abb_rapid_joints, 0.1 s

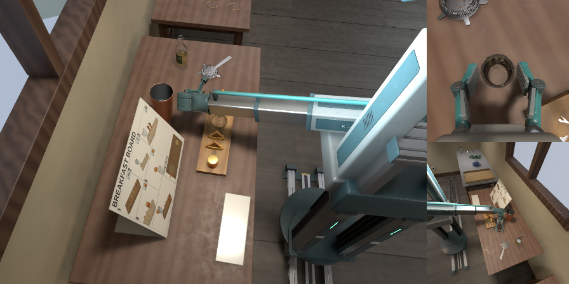R joints -81 76 163 158 -46 -92 -70, 326 680 849, 67 -30 -67, -41 -91 0, 58. Torso joints 696. Base. Camera -611 608 2046, 51 1 -86, 10 -99 4
MoveAbsJ [-80.7,76.4,162.5,158.3,-45.6,-91.5,-70.0], vmax, fine, tool0;
g_MoveTo 58.5;
Set_torso [695.7];
Set_base [0.0,0.0,0.0];

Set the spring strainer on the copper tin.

MoveAbsJ [-80.9,76.6,162.8,158.5,-45.6,-91.8,-69.9], vmax, fine, tool0;
Set_base [-0.1,0.0,0.0];
